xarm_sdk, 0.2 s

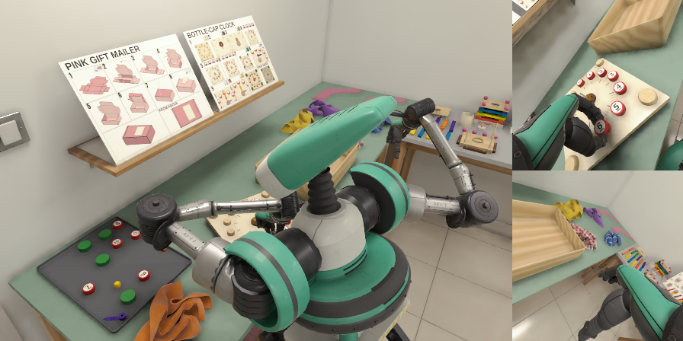R 223 -588 206, 1 2 -100, 65 -76 -1, 96, tips 15 -12 123, 21 106 124, 4 106 125, -13 107 122, -28 104 102. L 306 -59 61, -1 2 -100, -95 32 1, 22, tips 14 -27 124, 24 -65 125, 7 -63 125, -10 -44 56, -22 -42 51. Base. Camera -239 528 824, 61 -57 -55, -68 -73 1
right.set_servo_cartesian([223.4, -587.5, 206.4, -179.6, -1.1, 40.5])
right.set_gripper_position(850)
right.move_thumb(15.0, -12.0, 123.1)
right.move_index(21.1, 105.7, 124.2)
right.move_middle(4.0, 106.3, 125.3)
right.move_ring(-12.5, 106.7, 121.6)
right.move_little(-28.1, 104.4, 102.2)
left.set_servo_cartesian([305.9, -58.6, 60.8, 179.2, 1.2, -109.0])
left.set_gripper_position(197)
left.move_thumb(14.0, -27.2, 124.0)
left.move_index(23.6, -65.4, 125.5)
left.move_middle(6.8, -63.4, 125.4)
left.move_ring(-10.1, -43.5, 56.1)
left.move_little(-22.0, -42.1, 50.7)
base.move(0.0, 0.0, 0.0)

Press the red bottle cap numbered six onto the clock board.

right.set_servo_cartesian([223.4, -587.4, 206.5, -179.6, -1.1, 40.5])
right.move_thumb(14.9, -12.0, 123.1)
left.set_servo_cartesian([306.2, -58.5, 55.3, 179.2, 1.3, -108.9])
left.set_gripper_position(68)
left.move_thumb(16.1, -51.1, 116.0)
left.move_index(21.6, -52.0, 121.4)
left.move_middle(5.8, -51.6, 120.8)
left.move_ring(-10.2, -43.7, 56.1)
left.move_little(-21.7, -42.2, 50.6)
